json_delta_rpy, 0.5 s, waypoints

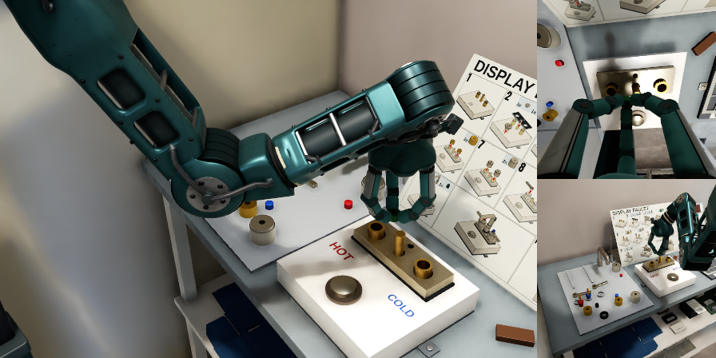R 440 -211 133, 1 1 -100, -70 -71 -2, 12, tips 0 -14 152, 13 7 153, -12 7 152. Base. Camera -131 -602 693, 52 61 -59, 74 -67 -4

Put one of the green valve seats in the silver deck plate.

{"arm": {"position": {"x": -11.7, "y": -67.4, "z": -28.9}, "rotation": {"roll": -0.1, "pitch": -0.2, "yaw": -0.9}, "grip": 0.00, "thumb": {"thumb_x": 0.0, "thumb_y": 7.4, "thumb_z": -3.8}, "index": {"index_x": -12.1, "index_y": -6.8, "index_z": -6.5}, "middle": {"middle_x": 11.0, "middle_y": -5.0, "middle_z": -5.0}}, "base": {"forward": -0.1, "left": 0.0, "turn_left": 0.0}}
